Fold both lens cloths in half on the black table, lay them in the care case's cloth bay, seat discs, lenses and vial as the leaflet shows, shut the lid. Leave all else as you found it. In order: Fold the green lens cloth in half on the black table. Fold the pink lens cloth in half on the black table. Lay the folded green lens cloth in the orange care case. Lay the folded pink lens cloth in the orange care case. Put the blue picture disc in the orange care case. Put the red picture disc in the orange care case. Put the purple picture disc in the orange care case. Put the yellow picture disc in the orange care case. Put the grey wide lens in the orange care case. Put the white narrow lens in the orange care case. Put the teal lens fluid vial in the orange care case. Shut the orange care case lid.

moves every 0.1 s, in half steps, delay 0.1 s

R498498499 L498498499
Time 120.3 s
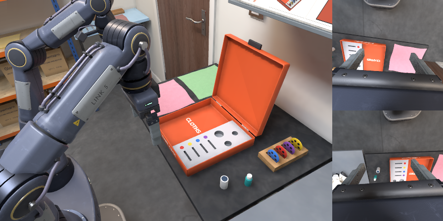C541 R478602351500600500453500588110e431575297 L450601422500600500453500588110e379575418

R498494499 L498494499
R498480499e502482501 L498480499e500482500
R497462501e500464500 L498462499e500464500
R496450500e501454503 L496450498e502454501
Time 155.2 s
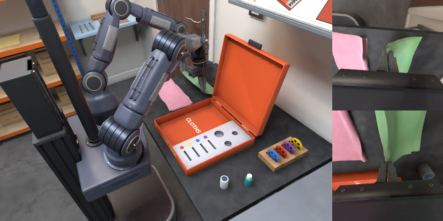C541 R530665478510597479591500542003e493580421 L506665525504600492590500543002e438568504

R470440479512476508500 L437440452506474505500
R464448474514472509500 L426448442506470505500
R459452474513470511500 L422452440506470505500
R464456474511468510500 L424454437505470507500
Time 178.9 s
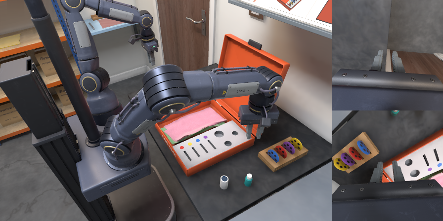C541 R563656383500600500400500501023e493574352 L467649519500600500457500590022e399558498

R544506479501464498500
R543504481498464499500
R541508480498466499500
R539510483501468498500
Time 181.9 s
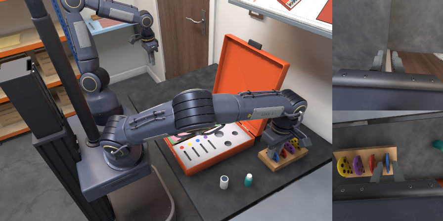C541 R579672376500600500410500457021e508590350 L467649519500600500457500590022e399558498

hold
hold
hold
R498488499
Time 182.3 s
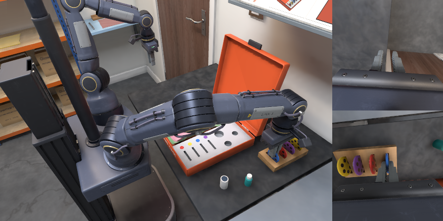C541 R579672376500600500410500457005e508590350 L467649519500600500457500590022e399558498

R498468499e495496497
R495446502
R485430504
R462434510
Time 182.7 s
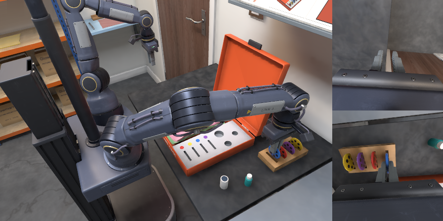C541 R578662376500600500410500457005e505587350 L467649519500600500457500590022e399558498

R430456517
R405478523
R394490527
R395496525
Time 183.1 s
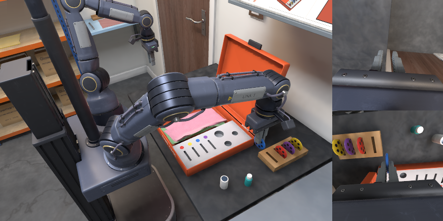C541 R560656381501600500410501457005e492575349 L467649519500600500457500590022e399558498

R392498526
R392498526
R391498528
R397500526
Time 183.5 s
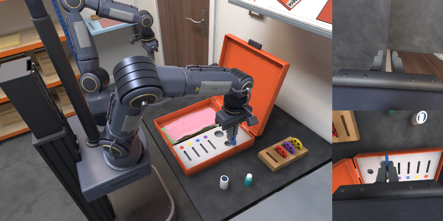C541 R537656386501600500410501457005e475565351 L467649519500600500457500590022e399558498

R405504523
R422516518
R449530513
R472540507
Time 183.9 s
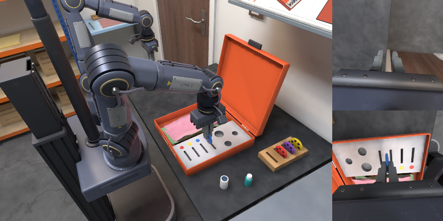C541 R521660391500600500410500457005e464561354 L467649519500600500457500590022e399558498

R490540502
R496530498
hold
R498500499
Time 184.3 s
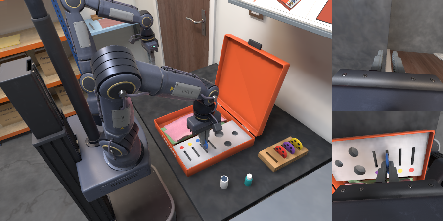C541 R520666391500600500410500457005e468562353 L467649519500600500457500590022e399558498

hold
hold
R499504502501500498500
R499510502502502496500
R497514501
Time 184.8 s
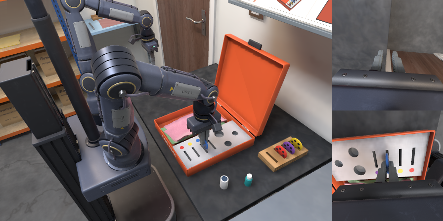C541 R520667391501600500410501457005e469562353 L467649519500600500457500590022e399558498

R497516501
R498522499
R498522499
R498514499
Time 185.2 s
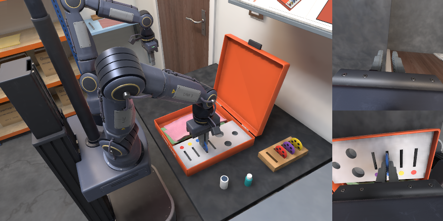C541 R520671391502600501409502458005e472563352 L467649519500600500457500590022e399558498

hold
hold
R498502499501500498518
hold
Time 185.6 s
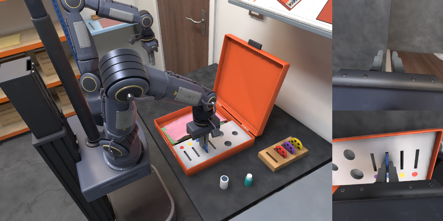C541 R520672391502600501409502458005e472563352 L467649519500600500457500590022e399558498

R498502499500500500500
hold
R500500500
hold
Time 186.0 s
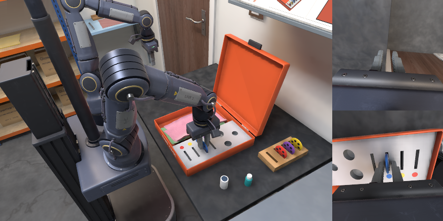C541 R520672391502600501409502458023e472564352 L467649519500600500457500590022e399558498

R498488499
R498470499
R498452499
R498436499
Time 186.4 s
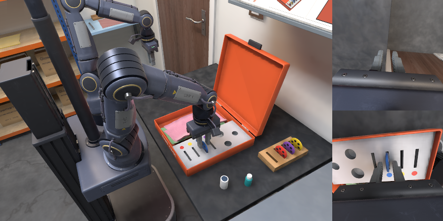C541 R520668391502600501409502458023e468562353 L467649519500600500457500590022e399558498

R520440494
R561460489
R589482485e569528478
R602494482e586538475
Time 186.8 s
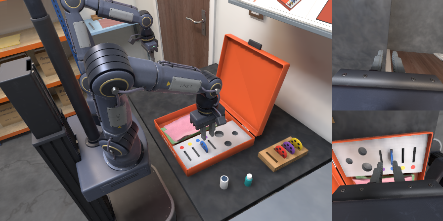C541 R528658390502600501409502458023e471563352 L467649519500600500457500590022e399558498

R600500482e584542483
R602500482500500500500
R604502483
R604502483498500499500
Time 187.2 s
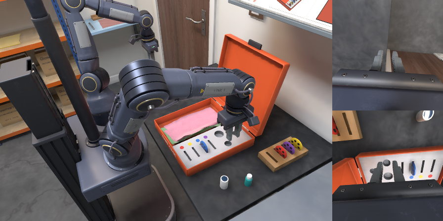C541 R548658387501600501409501458023e484570349 L467649519500600500457500590022e399558498

R599500483
R599500483
R599502483500500500500
R592504484
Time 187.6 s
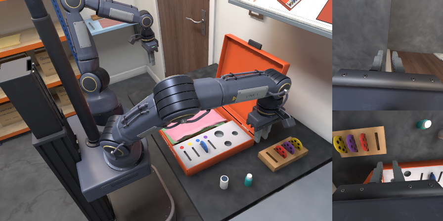C541 R573658382500600501409500458023e505585351 L467649519500600500457500590022e399558498

R572510488
R546520493
R519518498
hold
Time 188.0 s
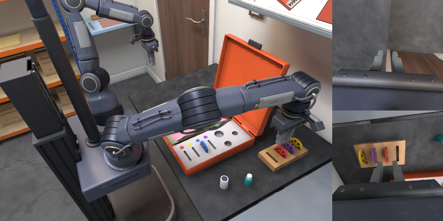C541 R586661380499600501409500458023e513593355 L467649519500600500457500590022e399558498

hold
hold
R498510499498498499500
R498524499
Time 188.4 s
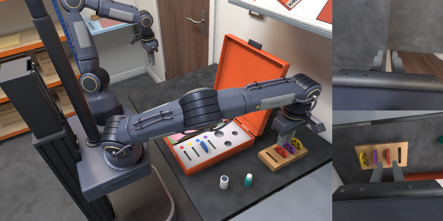C541 R587662380500600501409500458023e513593355 L467649519500600500457500590022e399558498

R498534499
R496536498
R496530498
R498524499
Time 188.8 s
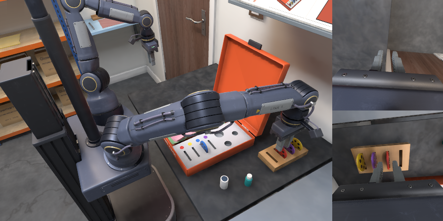C541 R587669380500600500410500457023e514595354 L467649519500600500457500590022e399558498

R498512499500498500500
hold
hold
hold
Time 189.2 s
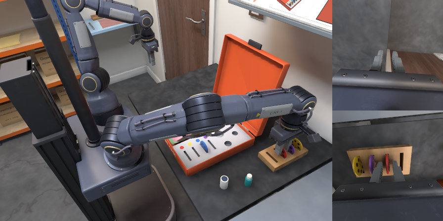C541 R587672379500600500410500456023e515596354 L467649519500600500457500590022e399558498

R497498501500500500477
hold
hold
hold
hold
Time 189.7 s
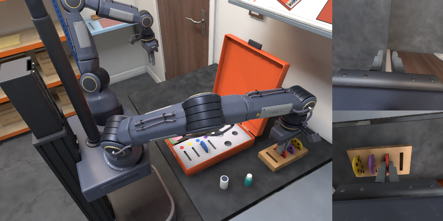C541 R587672379500600500410500456005e515596354 L467649519500600500457500590022e399558498

hold
R498486499
R498466499
R495446502
R486432502
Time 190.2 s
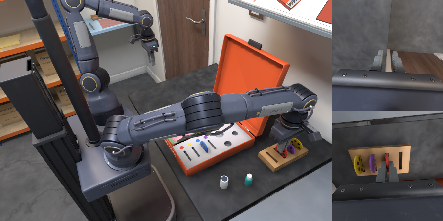C541 R587668379500600500410500456005e513594355 L467649519500600500457500590022e399558498

R462436501e467462486
R428456503e446448474
R405478503e432440471
R395490505500502500500
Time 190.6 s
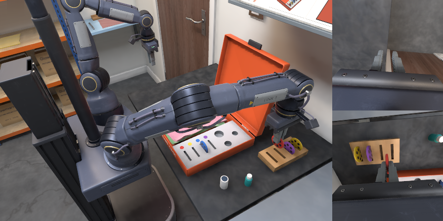C541 R579657380501600500410500456005e506586352 L467649519500600500457500590022e399558498

R391498505
R390500502
R391498505
R388498506
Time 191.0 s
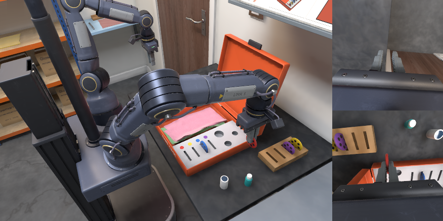C541 R553656381501600499410501457005e484570348 L467649519500600500457500590022e399558498

R391498505
R390498502
R389498504
R389498504
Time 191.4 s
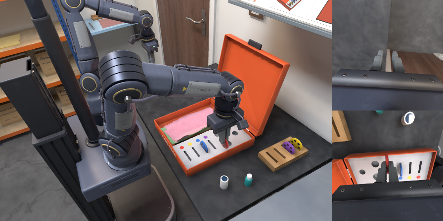C541 R533656382501600499410501457005e469563352 L467649519500600500457500590022e399558498

R394500504
R403504502
R423516503
R450532503
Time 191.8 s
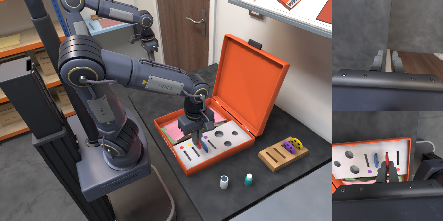C541 R508657383501600499410501457005e444556362 L467649519500600500457500590022e399558498

R475540501
R491540500
R498528499
R500512500
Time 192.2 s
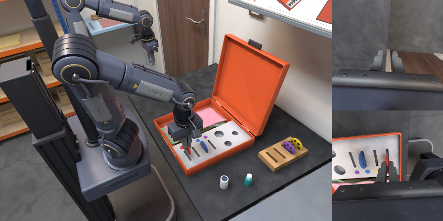C541 R503665384500600500410500457005e447557360 L467649519500600500457500590022e399558498

R498502499
hold
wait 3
R499500497
hold
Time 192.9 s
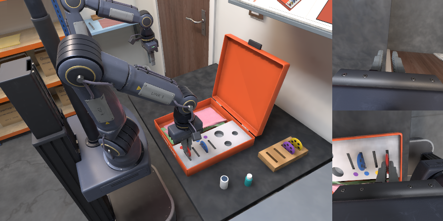C541 R503666383500600500410500457005e448557360 L467649519500600500457500590022e399558498

hold
hold
R498504499500502500500
R498510499503504499500
R498516499
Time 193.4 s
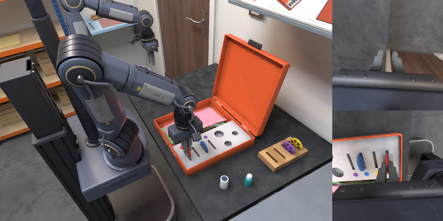C541 R503667383500600500409500458005e449557360 L467649519500600500457500590022e399558498

R500518500
R500520500
R497520501
R498512499
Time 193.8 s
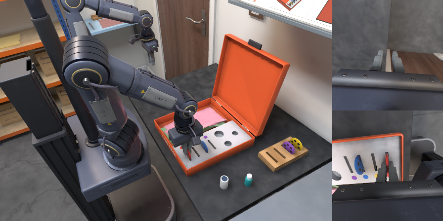C541 R503672383501600501409501459005e454558358 L467649519500600500457500590022e399558498

hold
hold
R500502500500500500518
hold
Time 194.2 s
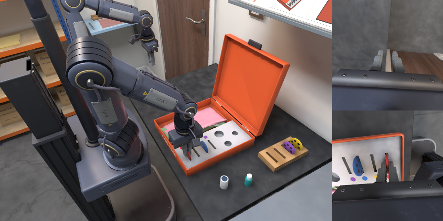C541 R503672383501600501409501459005e454558357 L467649519500600500457500590022e399558498

hold
hold
hold
hold
R498502499
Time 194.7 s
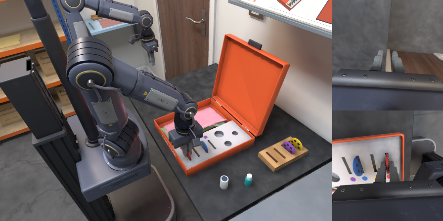C541 R503673383501600501409501459022e455558357 L467649519500600500457500590022e399558498

hold
R498488499
R498470499
R501450498e451490528
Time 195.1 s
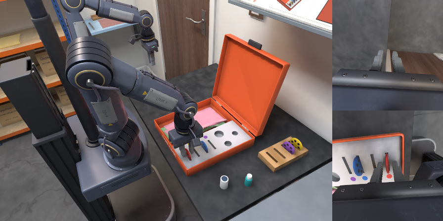C541 R503671383501600501409501459023e454558358 L467649519500600500457500590022e399558498

R500436500e442492532
R522438500e471498515
R560450500
R589466499499500502500
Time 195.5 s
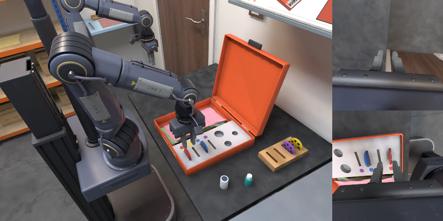C541 R509657383501600501409501458023e447557361 L467649519500600500457500590022e399558498

R603476499
R606482500
R605486499
R604488501
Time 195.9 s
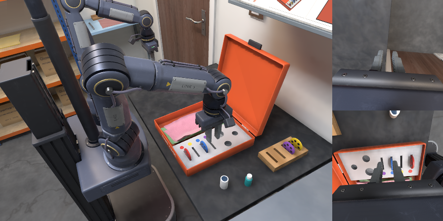C541 R530653383500600500409500459023e463560354 L467649519500600500457500590022e399558498

R602492500
R605496499
R602502500
R606506500
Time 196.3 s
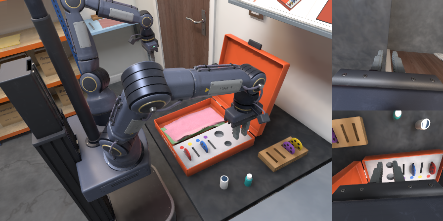C541 R552652383500600500409500459023e483570349 L467649519500600500457500590022e399558498

R606510500e590564508
R604514501
R604516501
R599518501
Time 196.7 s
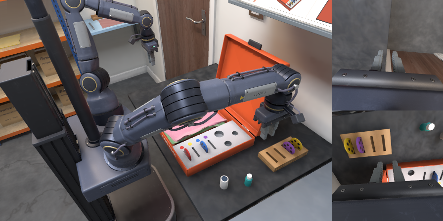C541 R576655383499600500409500459023e503583350 L467649519500600500457500590022e399558498

R593520500
R573522500499498497500
R545526499
R519520498
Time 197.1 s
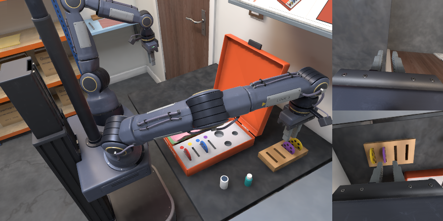C541 R594661383500600500409500458023e519600361 L467649519500600500457500590022e399558498

R506508501
R499500502500500500500
hold
hold
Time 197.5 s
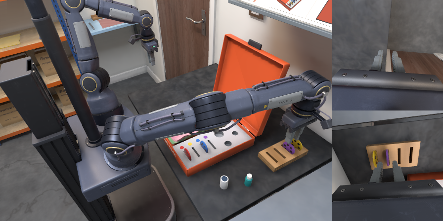C541 R595662383500600500409500458023e520601362 L467649519500600500457500590022e399558498

R498508499
R498522499
R497532501501498498500
R497534501
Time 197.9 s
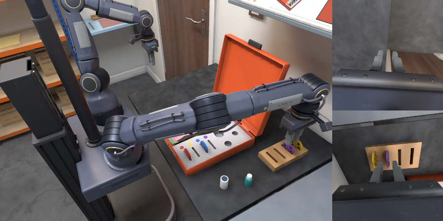C541 R595667383500600500409500458023e520602361 L467649519500600500457500590022e399558498

R498530499
R498524499
hold
R497502501
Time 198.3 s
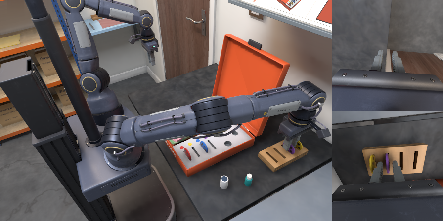C541 R595672383500600500410501457023e520603360 L467649519500600500457500590022e399558498

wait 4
R497496501
hold
hold
hold
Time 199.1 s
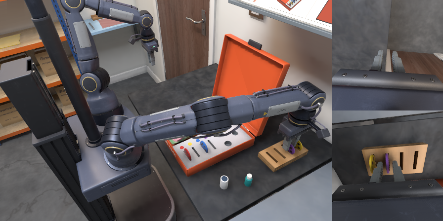C541 R595672383500600500410501457023e520603360 L467649519500600500457500590022e399558498

R497498501500500500477
hold
hold
hold
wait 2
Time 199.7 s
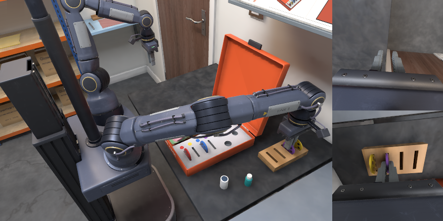C541 R595672383500600500410501457005e520603360 L467649519500600500457500590022e399558498

R498488499
R498468499
R495444502
R490428502
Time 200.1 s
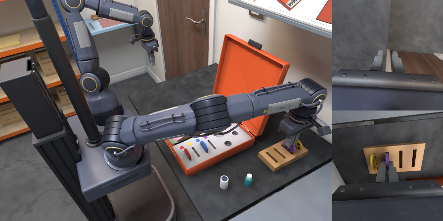C541 R595668383500600500410501457005e520602360 L467649519500600500457500590022e399558498

R470432501e477464489
R436458500e457446464
R410478490e435434446
R396488476
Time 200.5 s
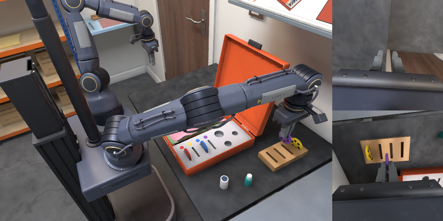C541 R583656383501600500410501457005e510590354 L467649519500600500457500590022e399558498

R395496478
R394498493499500502500
R393500510
R392498526
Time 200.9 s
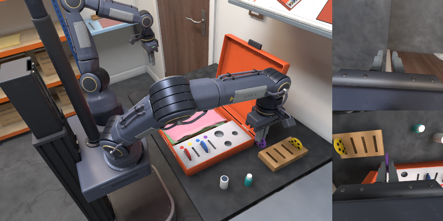C541 R563656381501600500410501457005e496579348 L467649519500600500457500590022e399558498

R394498536
R399498540
R405502541
R409504541
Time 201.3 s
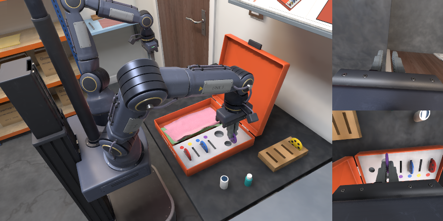C541 R539656389501600499410500457005e478567350 L467649519500600500457500590022e399558498

R426516533
R453530519
R475540510
R490540502
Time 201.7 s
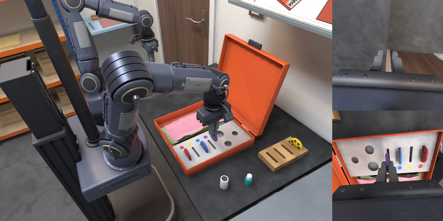C541 R528661395500600499410500457005e474564352 L467649519500600500457500590022e399558498

R498528499
hold
R498500499
hold
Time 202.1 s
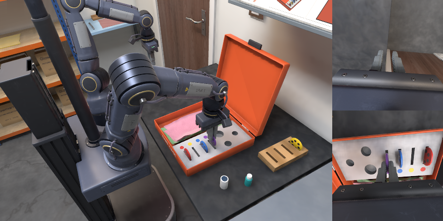C541 R528666395500600500410500457005e477566351 L467649519500600500457500590022e399558498

hold
hold
hold
R500500500
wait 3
R497504501501500498500
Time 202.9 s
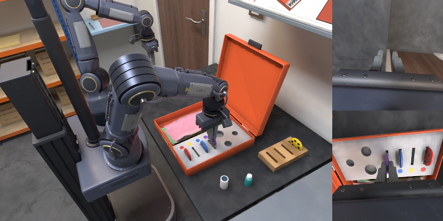C541 R528666395500600500410500457005e477566351 L467649519500600500457500590022e399558498

R497508501504500497500
R497514501
R497518501501500498500
R498520499e517510493
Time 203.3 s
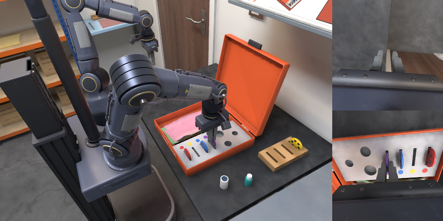C541 R528668395501600501410502457005e478566351 L467649519500600500457500590022e399558498

R498522499
R498514499
hold
R498502499
